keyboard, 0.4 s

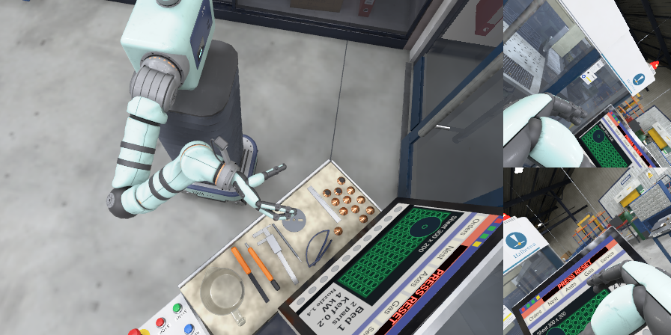R 73 685 198, 98 5 17, 17 -1 -99, 81, tips 13 -10 103, 18 89 104, 3 90 105. L 132 613 745, -15 -8 -99, -98 -14 16, 81, tips 13 10 103, 18 -89 104, 3 -89 105. Camera 1111, 0 94 34, 100 0 0

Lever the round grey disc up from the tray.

R> d54 f54 s23 k10 q1 j13 L> d1 s1
